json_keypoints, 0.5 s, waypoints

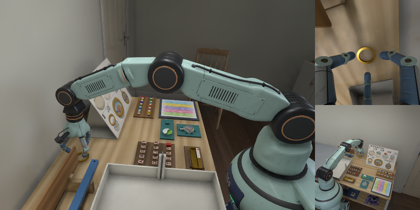R 668 -102 36, 1 0 -100, 70 -71 1, 65, tips 0 -40 142, 35 20 142, -35 20 143. Base. Camera 359 504 601, 1 -88 -48, -100 -4 6
{"arm": {"points": [667.1, -102.3, 156.0, 638.4, -71.9, 35.8, 698.0, -132.6, 36.2], "thumb": [0.0, -40.4, 142.4], "index": [35.2, 20.4, 142.5], "middle": [-35.1, 20.3, 142.7]}, "base": [0.0, 0.0, 0.000]}

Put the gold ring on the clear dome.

{"arm": {"points": [663.3, -103.1, 120.8, 634.4, -72.6, 0.5, 694.2, -133.4, 1.0], "thumb": [0.0, -40.5, 142.4], "index": [35.1, 20.4, 142.5], "middle": [-34.9, 20.3, 142.8]}, "base": [-0.1, -0.2, 0.000]}
